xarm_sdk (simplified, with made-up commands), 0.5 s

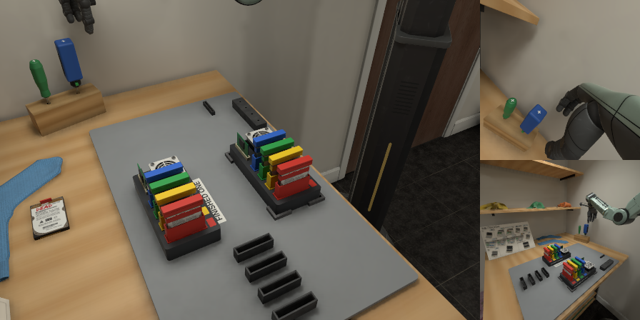R 703 258 276, 5 2 -100, 85 -52 3, 67, tips 20 13 148, 31 99 150, 8 101 150, -14 49 80. Base. Camera 12 1063 649, 24 -72 -65, -95 -31 0
arm.set_servo_cartesian([703.2, 257.8, 275.5, 178.0, -2.6, 58.6])
arm.set_gripper_position(497)
arm.move_thumb(19.7, 13.3, 148.4)
arm.move_index(30.7, 98.9, 150.1)
arm.move_middle(8.0, 100.7, 149.9)
arm.move_ring(-13.7, 48.7, 79.7)
base.move(0.0, 0.0, 0.0)

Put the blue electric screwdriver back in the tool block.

arm.set_servo_cartesian([690.8, 253.7, 272.4, 178.3, -2.2, 58.6])
arm.set_gripper_position(491)
arm.move_thumb(19.6, 13.4, 148.4)
arm.move_index(30.7, 98.7, 150.1)
arm.move_middle(8.0, 98.9, 149.8)
arm.move_ring(-13.6, 48.7, 79.9)
base.move(-0.3, 0.0, 0.0)
